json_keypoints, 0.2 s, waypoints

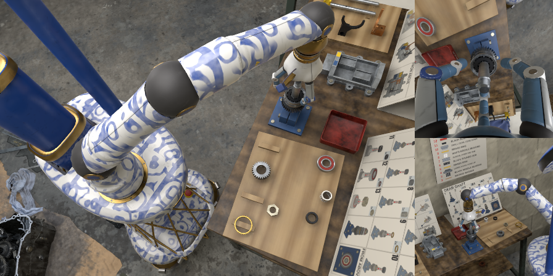R 379 456 166, -1 -1 -100, -79 61 0, 69, tips 0 -42 146, 37 21 147, -36 21 146. Base. Camera 511 -13 919, -32 27 -91, 83 55 -13
{"arm": {"points": [379.7, 456.6, 286.1, 413.6, 428.4, 166.1, 343.7, 482.9, 166.2], "thumb": [0.0, -42.4, 146.4], "index": [37.0, 21.3, 146.7], "middle": [-36.3, 20.6, 146.3]}, "base": [0.0, 0.0, 0.000]}

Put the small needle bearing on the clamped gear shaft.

{"arm": {"points": [393.6, 418.9, 317.6, 437.2, 406.3, 200.0, 376.6, 453.7, 197.6], "thumb": [0.0, -34.4, 146.4], "index": [30.0, 17.3, 146.7], "middle": [-29.3, 16.6, 146.3]}, "base": [0.1, 0.2, 0.000]}
